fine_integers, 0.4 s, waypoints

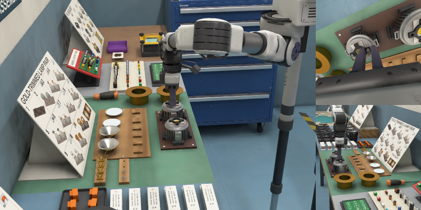R 565 -132 87, -1 0 -100, 19 98 0, 15. Base. Camera 766 1242 741, -10 -90 -43, -99 12 -2
56498,-13187,8716,-3022,-31207,59,1481,0,0,0

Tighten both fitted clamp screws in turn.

56496,-13176,8513,-3129,-31171,49,0,16,1,1
